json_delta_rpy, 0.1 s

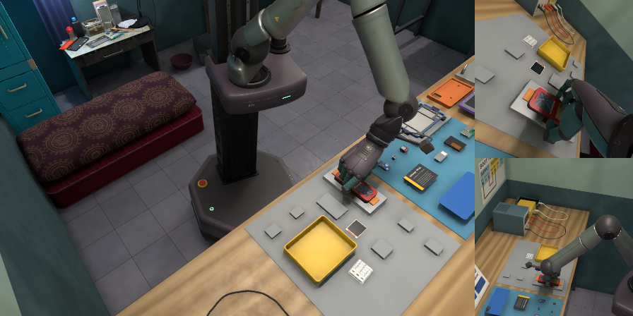R 497 139 820, 1 0 -100, 33 -94 0, 32, tips 15 14 108, 15 79 109, 6 43 75, -10 40 66, -22 39 60. Base. Camera 886 -327 1550, -62 21 -76, 34 94 -2

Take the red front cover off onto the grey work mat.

{"arm": {"rotation": {"roll": -0.3, "pitch": 0.1, "yaw": 0.0}}}
